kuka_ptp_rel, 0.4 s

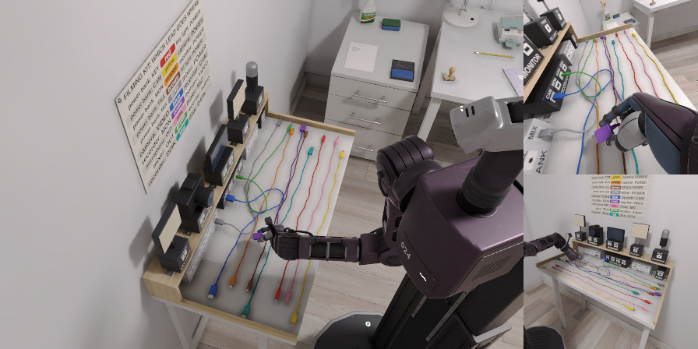R joints -11 -7 24 103 -41 -73 156, 299 -383 850, 60 -49 -64, -80 -44 -41, 0, tips 1 30 103, 23 45 106, 5 38 52, -9 36 47, -18 32 45. Torso joints 823. Base. Camera 555 289 2048, -22 -58 -78, -93 36 0

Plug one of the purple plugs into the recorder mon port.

PTP_REL {A1 5.43, A2 6.38, A3 -7.39, A4 -11.33, A5 3.01, A6 -2.95, A7 9.56}
